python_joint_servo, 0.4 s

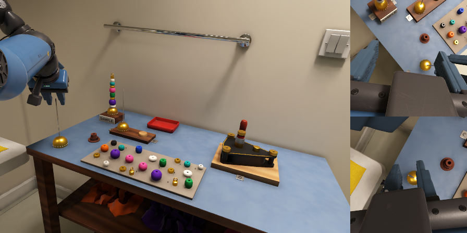R joints -41 -13 108 0 -55 0, 397 54 163, 49 41 -77, 65 -76 0, 26. L joints 1 -11 119 28 -80 -43, 464 120 239, 45 -45 -77, -70 -71 0, 94. Torso joints 823. Camera -67 -547 399, 86 35 -36, 41 -91 10
right.servo_j([-0.707, -0.230, 1.881, -0.005, -0.955, 0.003])
right.gripper.move(0.026)
left.servo_j([0.018, -0.183, 2.081, 0.486, -1.395, -0.757])
left.gripper.move(0.094)
torso.move(0.823)

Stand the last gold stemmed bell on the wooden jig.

right.servo_j([-0.707, -0.231, 1.881, -0.004, -0.954, 0.002])
right.gripper.move(0.000)
